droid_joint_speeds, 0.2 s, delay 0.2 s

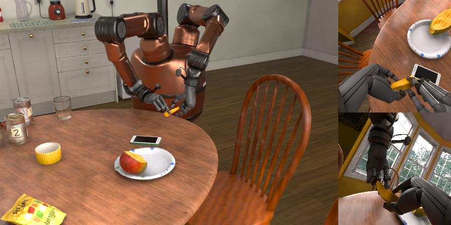R joints 76 58 -4 137 -58 -95 -5, 277 -388 113, 71 5 -70, 61 -54 58, 13, tips 12 20 105, 13 55 106, 5 37 60, -8 34 54. L joints -34 92 34 58 136 -49 -101, 300 -366 122, -71 -28 -65, -69 10 72, 16, tips 13 -19 105, 13 -59 105, 5 -36 62, -8 -34 55. Torso joints 180. Camera 1051 -1456 665, -54 75 -39, 82 58 -2

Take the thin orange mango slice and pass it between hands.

[0.00, 0.00, 0.00, 0.00, 0.00, 0.00, 0.00, 1.00, 0.000, 0.000, 0.000, 0.000, 0.000, 0.000, 0.000, 0.000, 0.000, 0.000, 0.000, 0.000, 0.00, 0.00, 0.00, 0.00, 0.00, 0.00, 0.00, 0.88, 0.002, -0.030, 0.000, 0.000, 0.020, 0.000, 0.000, 0.000, 0.000, 0.000, 0.000, 0.000, 0.000]
